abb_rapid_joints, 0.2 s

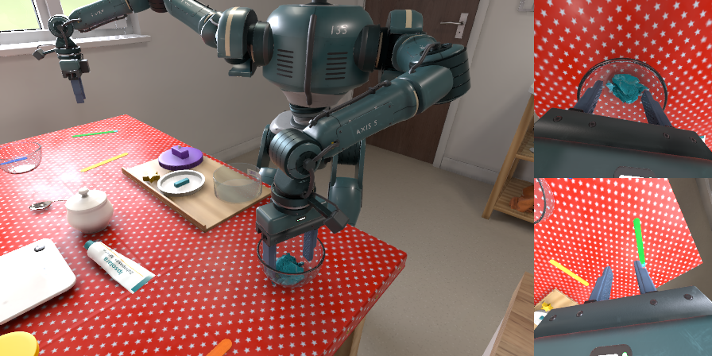R joints 41 123 -76 74 -56 71 3, 120 -736 897, 1 -1 -100, -82 -58 -1, 38. L joints 92 7 -111 60 103 -73 -85, 559 40 784, 1 0 -100, 70 -71 0, 69. Torso joints 294. Base. Camera 983 105 1196, -84 -21 -50, -25 97 0
T_ROB_R: MoveAbsJ [41.0,123.4,-75.6,73.9,-56.2,71.0,3.1], vmax, fine, tool0;
T_ROB_R: g_MoveTo 38.2;
T_ROB_L: MoveAbsJ [92.3,7.2,-111.3,60.0,102.6,-73.1,-84.7], vmax, fine, tool0;
T_ROB_L: g_MoveTo 68.9;
Set_torso [293.6];
Set_base [0.0,0.0,0.0];

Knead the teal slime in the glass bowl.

T_ROB_R: MoveAbsJ [41.0,123.4,-75.6,74.0,-56.2,71.1,3.1], vmax, fine, tool0;
T_ROB_L: MoveAbsJ [91.3,7.1,-111.6,60.0,101.9,-72.1,-84.4], vmax, fine, tool0;
T_ROB_L: g_MoveTo 58.9;
